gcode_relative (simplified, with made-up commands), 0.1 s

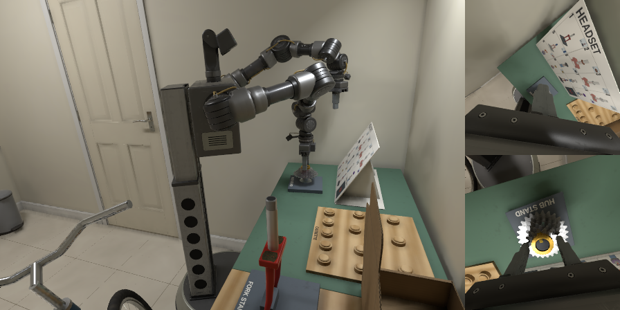R 450 33 871, 0 0 -100, 42 91 0, 54. L 631 140 1124, 0 0 -100, 30 -95 0, 0. Base. Camera 79 -1183 1390, 2 94 -33, 100 -5 -8

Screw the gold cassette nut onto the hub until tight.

G4 P0
